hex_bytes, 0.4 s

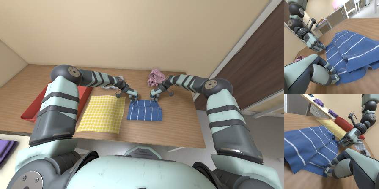R 93 629 382, -1 97 -25, -100 0 2, 0, tips 14 29 105, 14 42 105, 5 36 62, -8 34 55. L -60 629 377, 3 97 -25, -99 1 -11, 2, tips 13 -26 105, 14 -43 105, 5 -37 63, -9 -34 56. Base. Head 5 55. Camera 642, 0 82 57, 100 0 0

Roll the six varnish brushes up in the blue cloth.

802833801800800800FF17FF7CF7FD8008008008008008008008008007FE7D77FC800800800FF48057A77FE8128187F8800800800800800800800800800800800
